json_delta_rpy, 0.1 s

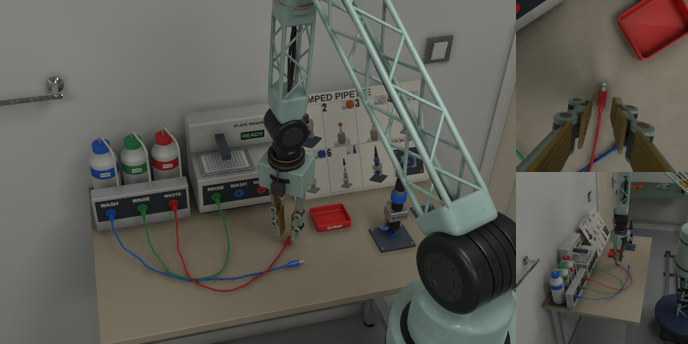R 189 -560 57, -6 -6 -100, -77 64 1, 29. Camera 565 694 1230, -18 -78 -60, -97 23 0

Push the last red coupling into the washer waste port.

{"arm": {"position": {"x": -0.3, "y": 0.4, "z": -5.5}}}
